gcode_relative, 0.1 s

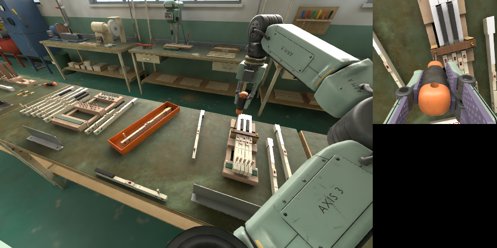R 774 -21 241, 0 0 -100, -24 -97 0, 31. Base. Camera 235 29 539, 71 26 -66, 34 -94 0

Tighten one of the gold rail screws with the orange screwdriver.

G91 G1 X0.9 Y0.3 Z0.0 A-0.1 B0.2 C-12.5 S21.4
